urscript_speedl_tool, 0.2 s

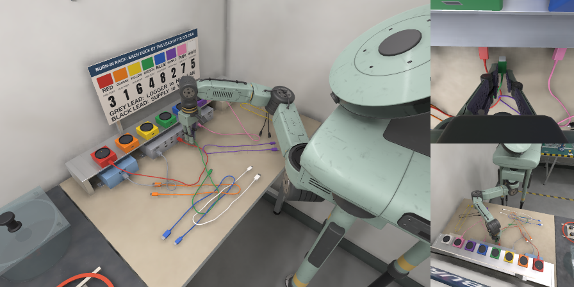R -109 692 806, -2 100 2, 64 0 77, 15. Base. Camera 1582, 0 67 74, 100 1 0

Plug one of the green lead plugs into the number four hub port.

speedl(in_tool([0.043, 0.000, 0.008, 0.00, 0.00, 0.00]), a=5)
rq_move(238)
set_base([0.000, 0.000, 0.00])
